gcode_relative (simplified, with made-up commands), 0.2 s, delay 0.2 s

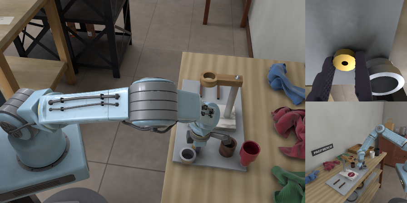R 566 -105 30, 0 0 -100, -29 -96 0, 30. Base. Camera 243 -598 890, 21 65 -73, 95 -31 -1

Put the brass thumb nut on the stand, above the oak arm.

G91 G1 X-0.1 Y-0.2 Z6.4 A0.0 B0.0 C0.0 S19.3
